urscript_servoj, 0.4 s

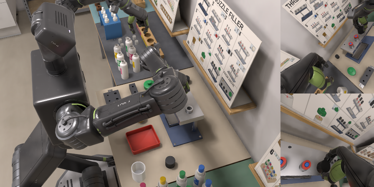R joints 114 13 -109 109 -104 88 -62, 455 -21 218, -1 -2 -100, 92 -39 0, 34, tips 14 20 124, 23 68 125, 6 68 125, -10 41 61, -21 39 55. L joints 92 82 -64 125 92 -79 24, 392 304 317, 0 0 -100, -94 34 0, 21, tips 15 -22 124, 15 -72 126, 7 -43 74, -10 -41 66, -21 -39 59. Torso joints 384. Base. Camera 126 -814 1151, 15 66 -74, 96 -27 -5
servoj([1.9929, 0.2226, -1.9054, 1.8947, -1.8190, 1.5281, -1.0833]) # right
rq_move(166) # right
set_thumb([0.014, 0.020, 0.124]) # right
set_index([0.023, 0.068, 0.125]) # right
set_middle([0.006, 0.068, 0.125]) # right
set_ring([-0.010, 0.041, 0.061]) # right
set_little([-0.021, 0.039, 0.055]) # right
servoj([1.6095, 1.4369, -1.1119, 2.1783, 1.6024, -1.3868, 0.4267]) # left
rq_move(200) # left
set_thumb([0.015, -0.022, 0.124]) # left
set_index([0.015, -0.072, 0.126]) # left
set_middle([0.007, -0.043, 0.074]) # left
set_ring([-0.010, -0.041, 0.066]) # left
set_little([-0.021, -0.039, 0.059]) # left
set_torso([0.384])
set_base([0.000, 0.000, 0.0000])

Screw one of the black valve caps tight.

servoj([1.9439, -0.0046, -1.9261, 1.4798, -1.4329, 1.8629, -0.4938]) # right
rq_move(205) # right
set_thumb([0.018, 0.043, 0.118]) # right
set_index([0.022, 0.059, 0.123]) # right
set_middle([0.006, 0.060, 0.122]) # right
set_ring([-0.010, 0.041, 0.058]) # right
set_little([-0.021, 0.040, 0.052]) # right
servoj([1.6111, 1.4316, -1.1112, 2.1788, 1.6008, -1.3904, 0.4317]) # left
set_middle([0.007, -0.044, 0.074]) # left
